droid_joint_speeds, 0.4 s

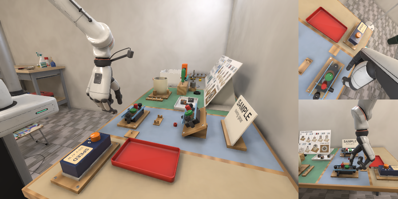R joints -32 16 121 -15 55 110, 449 271 98, -2 57 -82, -6 -82 -57, 15, tips 21 41 177, 22 93 178, 8 61 105, -14 57 94, -30 56 85. Torso joints 559. Base. Camera 799 -226 340, -33 88 -34, 94 34 -3

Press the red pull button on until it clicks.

[-0.16, 0.00, -0.01, -0.58, -0.20, -0.23, 0.96, 0.001, 0.012, 0.000, 0.004, -0.017, 0.001, 0.000, 0.000, 0.000, 0.000, 0.000, 0.000, 0.000, 0.000, 0.000, 0.000, 0.000, 0.000, 0.000]
